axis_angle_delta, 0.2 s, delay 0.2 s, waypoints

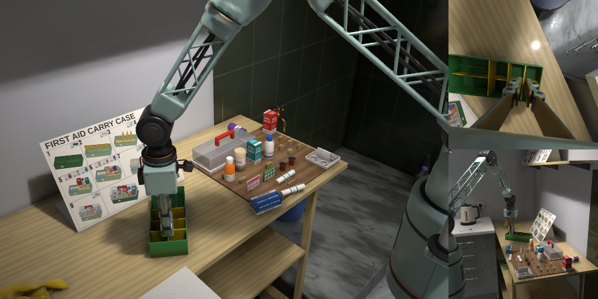R 596 572 74, 0 0 -100, -80 59 0, 12. Camera -123 1015 847, 62 -58 -52, -69 -73 0

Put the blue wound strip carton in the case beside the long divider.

position: -0.1 -0.4 1.9; rotation: 0.03 0.80 0.60 0.1; gripper: 5.2
